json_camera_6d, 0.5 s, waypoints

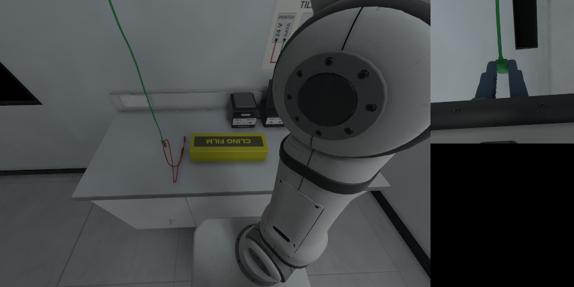R -204 -411 132, -79 -16 59, -53 65 -54, 15. Base. Head -1 50. Camera 1467, 0 -64 -77
{"arm": {"position": [-0.204, -0.411, 0.132], "rotation": [0.295, 0.743, 0.601, -0.530, 0.651, -0.544], "gripper": 0.015}, "base": [0.000, 0.000, 0.000], "head": [-0.025, 0.874]}

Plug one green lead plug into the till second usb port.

{"arm": {"position": [-0.200, -0.442, 0.090], "rotation": [0.144, 0.707, 0.693, -0.556, 0.637, -0.534], "gripper": 0.008}, "base": [0.000, 0.000, 0.000], "head": [-0.025, 0.874]}
